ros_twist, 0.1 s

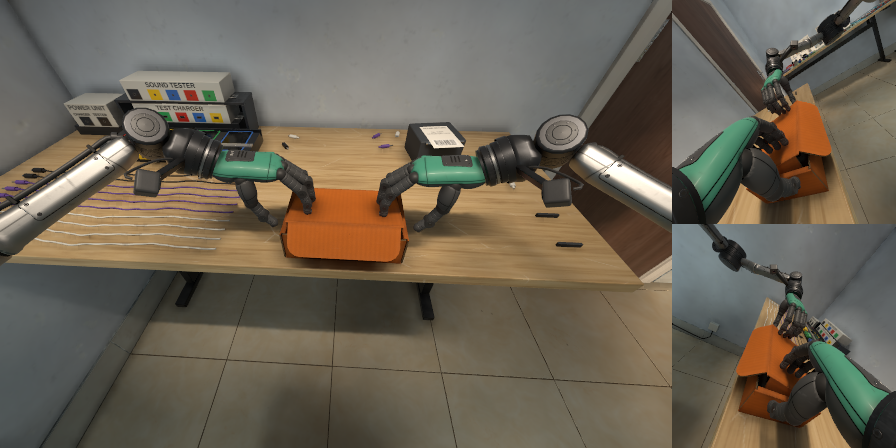R 519 -113 888, 0 38 -92, 23 90 37, 52, tips 15 14 124, 21 80 125, 4 81 125, -13 81 122, -28 83 109. L 529 82 888, -3 -39 -92, -15 91 -38, 51, tips 15 -14 125, 21 -79 125, 4 -80 126, -13 -81 122, -27 -83 109. Base. Head 0 31. Camera 196 0 1195, 71 0 -71, 0 -100 0

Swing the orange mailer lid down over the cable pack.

right_twist: {linear: {x: 0.000, y: 0.001, z: 0.015}, angular: {x: 0.00, y: 0.00, z: 0.00}}
right_gripper: {position: 0.052}
right_thumb: {thumb_x: 0.000, thumb_y: 0.000, thumb_z: 0.000}
right_index: {index_x: 0.000, index_y: 0.000, index_z: 0.000}
right_middle: {middle_x: 0.000, middle_y: 0.000, middle_z: 0.000}
right_ring: {ring_x: 0.000, ring_y: 0.000, ring_z: 0.000}
right_little: {little_x: 0.000, little_y: 0.000, little_z: 0.000}
left_twist: {linear: {x: 0.000, y: 0.000, z: 0.000}, angular: {x: 0.00, y: 0.00, z: 0.00}}
left_gripper: {position: 0.052}
left_thumb: {thumb_x: 0.000, thumb_y: 0.000, thumb_z: 0.000}
left_index: {index_x: 0.000, index_y: 0.000, index_z: 0.000}
left_middle: {middle_x: 0.000, middle_y: 0.000, middle_z: 0.000}
left_ring: {ring_x: 0.000, ring_y: 0.000, ring_z: 0.000}
left_little: {little_x: 0.000, little_y: 0.000, little_z: 0.000}
cmd_vel: {linear: {x: 0.000, y: 0.000}, angular: {z: 0.00}}
head: {pan: 0.00, tilt: 0.00}
